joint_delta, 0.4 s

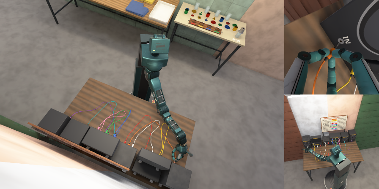R joints -23 48 61 5 -67 94, 734 201 56, 68 -33 -65, -9 -92 38, 10, tips 0 -15 152, 8 5 150, -13 8 152. Torso joints 534. Base. Camera 807 -231 1374, -46 12 -88, 6 99 11

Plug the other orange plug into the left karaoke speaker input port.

R509522462509509497490t500504498i500500500m504496498
